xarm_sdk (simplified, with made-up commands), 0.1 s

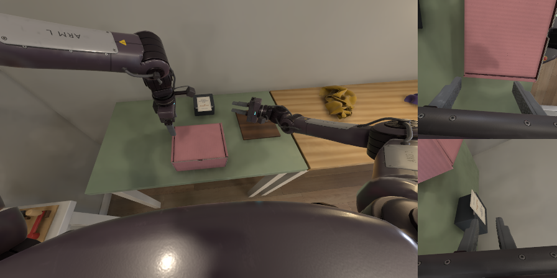R 624 -187 141, 48 86 -14, 28 0 96, 28. L 493 99 204, 0 0 -100, -100 0 0, 84. Base. Head -6 57. Camera 126 -9 646, 53 -5 -84, -10 -100 0
right.set_servo_cartesian([624.3, -187.1, 140.6, 98.5, -14.0, 148.8])
right.set_gripper_position(215)
left.set_servo_cartesian([493.5, 99.2, 204.0, 179.9, 0.0, -90.2])
left.set_gripper_position(652)
base.move(0.0, 0.0, 0.0)
head.move(-5.6, 57.3)

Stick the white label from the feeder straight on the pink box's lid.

right.set_servo_cartesian([637.2, -143.9, 118.4, 98.5, -14.1, 149.2])
left.set_servo_cartesian([493.3, 99.1, 204.2, 179.9, 0.0, -90.2])
base.move(-0.2, 0.0, 0.0)
